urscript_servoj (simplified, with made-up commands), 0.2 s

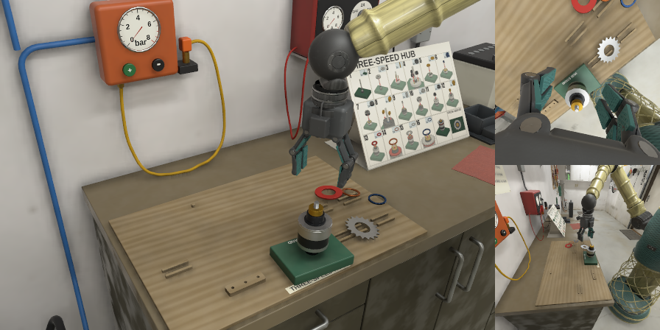R joints 156 35 23 119 -48 -59 121, 619 -253 185, -1 1 -100, -99 -16 0, 81. Torso joints 591. Camera 251 450 654, 53 -68 -51, -78 -62 1
servoj([2.7180, 0.6182, 0.4060, 2.0733, -0.8348, -1.0368, 2.1108])
rq_move(70)
set_torso([0.591])

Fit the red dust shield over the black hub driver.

servoj([2.6889, 0.6638, 0.4077, 2.0576, -0.8907, -1.0552, 1.9527])
